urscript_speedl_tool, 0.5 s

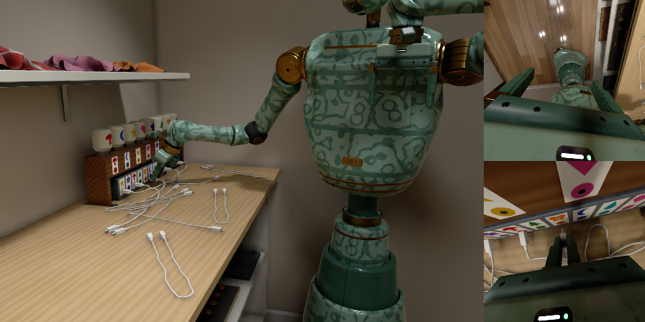R -326 374 1353, -50 86 12, 24 0 97, 11. L 355 54 846, 0 100 0, -83 0 56, 110. Base. Camera 412, 0 22 97, 100 0 0

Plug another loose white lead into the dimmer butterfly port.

speedl(in_tool([0.027, -0.001, 0.017, 0.01, -0.02, 0.00]), a=5) # right
rq_move(255) # right
speedl(in_tool([0.000, 0.000, 0.000, 0.00, 0.00, 0.00]), a=5) # left
rq_move(0) # left
set_base([0.000, 0.000, 0.000])
